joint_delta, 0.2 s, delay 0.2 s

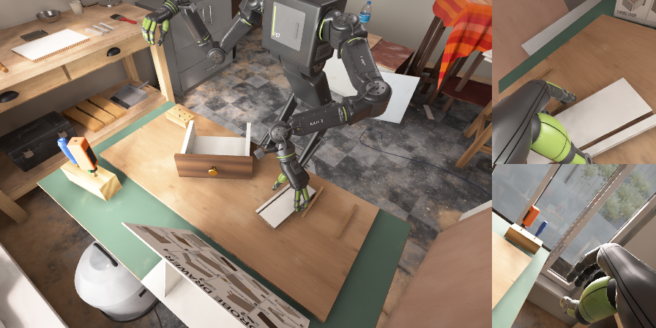R joints 29 24 28 119 48 -94 -16, 499 -357 1100, 48 12 -87, 84 22 50, 22, tips 15 28 124, 21 65 125, 4 66 125, -13 65 122, -28 68 110. L joints 69 55 -87 86 43 -90 131, 523 440 865, 17 1 -99, 1 -100 0, 95, tips 15 9 124, 23 -98 127, 6 -103 125, -10 -40 66, -21 -39 60. Torso joints 444. Base. Camera 970 724 1594, -45 -49 -74, -75 66 1

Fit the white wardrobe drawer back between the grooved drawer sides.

R500500500500500500500499t500500500i500500500m500501500r500500500l500500500 L486489498482492516505501t500500500i500495498m500500499r500500500l500499500 B500500500
